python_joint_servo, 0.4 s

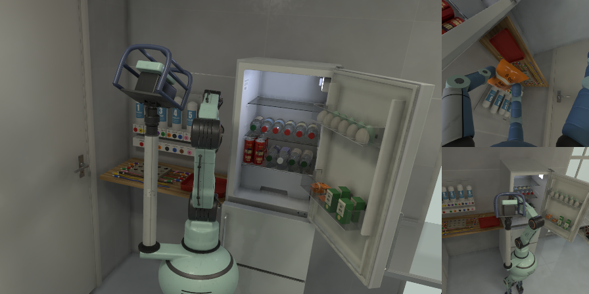R joints 1 -31 112 3 61 -103, 341 8 473, 55 4 -83, -18 98 -7, 96, tips 0 -45 147, 97 56 127, -7 7 147. Torso joints 317. Base. Camera -1220 -36 925, 95 -1 -31, 1 -100 7
arm.servo_j([0.013, -0.534, 1.953, 0.058, 1.059, -1.799])
arm.gripper.move(0.096)
arm.move_thumb(0.000, -0.045, 0.147)
arm.move_index(0.097, 0.056, 0.127)
arm.move_middle(-0.007, 0.007, 0.147)
torso.move(0.317)
base.move(0.000, 0.000, 0.000)

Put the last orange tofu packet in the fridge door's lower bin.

arm.servo_j([0.011, -0.534, 1.953, 0.056, 1.059, -1.797])
arm.gripper.move(0.093)
arm.move_thumb(0.000, -0.044, 0.147)
arm.move_index(0.098, 0.056, 0.126)
arm.move_middle(-0.007, 0.004, 0.147)
base.move(-0.002, -0.003, -0.141)
